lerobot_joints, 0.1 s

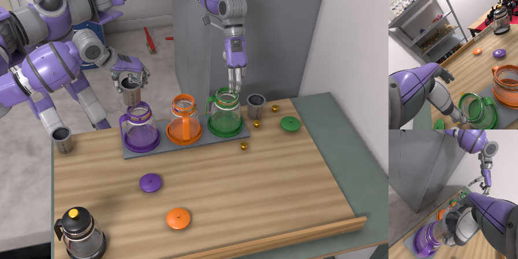R joints 123 32 -75 107 98 -69 2, 451 32 277, -1 -1 -100, 26 97 -1, 52, tips 15 11 124, 24 78 125, 6 79 125, -10 42 58. L joints 135 56 -101 75 109 -60 -19, 621 301 249, 0 1 -100, -82 57 0, 89, tips 15 5 125, 24 -99 125, 6 -99 125, -10 -41 65. Torso joints 400. Base. Camera 1281 -476 1125, -49 46 -74, 68 73 0
{"right_j1.pos": 123.0, "right_j2.pos": 32.1, "right_j3.pos": -75.0, "right_j4.pos": 107.3, "right_j5.pos": 98.0, "right_j6.pos": -68.7, "right_j7.pos": 2.1, "right_grip.pos": 54, "right_thumb_x.pos": 15.1, "right_thumb_y.pos": 11.2, "right_thumb_z.pos": 123.9, "right_index_x.pos": 24.0, "right_index_y.pos": 78.1, "right_index_z.pos": 125.2, "right_middle_x.pos": 6.1, "right_middle_y.pos": 78.7, "right_middle_z.pos": 125.3, "right_ring_x.pos": -10.0, "right_ring_y.pos": 42.0, "right_ring_z.pos": 57.5, "left_j1.pos": 135.1, "left_j2.pos": 56.0, "left_j3.pos": -100.6, "left_j4.pos": 74.9, "left_j5.pos": 109.1, "left_j6.pos": -60.3, "left_j7.pos": -19.0, "left_grip.pos": 93, "left_thumb_x.pos": 15.4, "left_thumb_y.pos": 5.1, "left_thumb_z.pos": 124.6, "left_index_x.pos": 23.7, "left_index_y.pos": -98.7, "left_index_z.pos": 125.5, "left_middle_x.pos": 5.7, "left_middle_y.pos": -98.7, "left_middle_z.pos": 124.9, "left_ring_x.pos": -10.0, "left_ring_y.pos": -40.7, "left_ring_z.pos": 65.5, "t1.pos": 400.4, "forward.pos": 0.0, "left.pos": 0.0, "turn_left.pos": 0.0}

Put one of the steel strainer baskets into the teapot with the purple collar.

{"right_j1.pos": 122.3, "right_j2.pos": 31.1, "right_j3.pos": -77.5, "right_j4.pos": 107.2, "right_j5.pos": 96.0, "right_j6.pos": -65.8, "right_j7.pos": 2.2, "right_grip.pos": 39, "right_thumb_x.pos": 15.3, "right_thumb_y.pos": 18.3, "right_thumb_z.pos": 123.5, "right_index_x.pos": 22.9, "right_index_y.pos": 73.9, "right_index_z.pos": 124.4, "right_middle_x.pos": 6.1, "right_middle_y.pos": 75.0, "right_middle_z.pos": 124.5, "right_ring_x.pos": -10.0, "right_ring_y.pos": 41.7, "right_ring_z.pos": 57.8, "left_j1.pos": 135.4, "left_j2.pos": 56.0, "left_j3.pos": -100.5, "left_j4.pos": 74.9, "left_j5.pos": 109.1, "left_j6.pos": -60.4, "left_j7.pos": -18.9, "left_grip.pos": 93, "left_thumb_x.pos": 15.5, "left_thumb_y.pos": 5.1, "left_thumb_z.pos": 124.6, "left_index_x.pos": 23.7, "left_index_y.pos": -99.4, "left_index_z.pos": 125.4, "left_middle_x.pos": 5.7, "left_middle_y.pos": -98.9, "left_middle_z.pos": 124.9, "left_ring_x.pos": -9.9, "left_ring_y.pos": -40.7, "left_ring_z.pos": 65.0, "t1.pos": 399.1, "forward.pos": 0.0, "left.pos": 0.2, "turn_left.pos": 0.0}
